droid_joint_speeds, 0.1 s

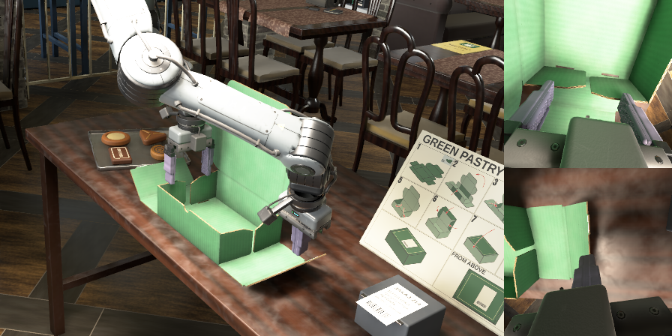R joints 30 34 -35 57 -69 -27 30, 492 -306 888, 3 26 -96, 78 -61 -14, 0. L joints -9 10 -56 97 7 -83 3, 212 -10 870, 0 -1 -100, -72 -69 1, 94. Torso joints 644. Base. Camera 441 -1364 1545, -5 90 -43, 99 10 9

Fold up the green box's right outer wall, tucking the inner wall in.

[0.37, -0.37, -0.18, -1.23, 0.35, 0.27, -0.58, 1.00, 0.00, 0.00, 0.00, 0.00, 0.00, 0.00, 0.00, 0.00, 0.001, 0.000, 0.000, 0.00]
